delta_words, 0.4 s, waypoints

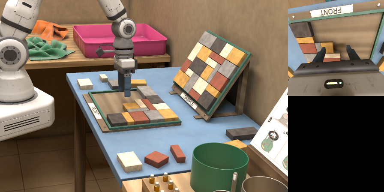R -42 591 1532, 4 99 -11, -31 12 94, 69. Camera 661, 2 37 93, 100 -5 0

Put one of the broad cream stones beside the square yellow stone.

R left 99 up 1 away 124 tipaway 4 cw 1 tipleft 2 open 21
